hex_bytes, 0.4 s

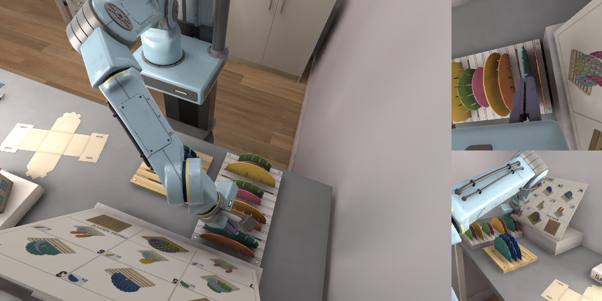R 76 556 157, 56 80 -20, -34 0 -94, 1. Camera 1447, 9 82 56, 99 -11 0

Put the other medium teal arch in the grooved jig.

8167EB5967F77EE7FCFFF
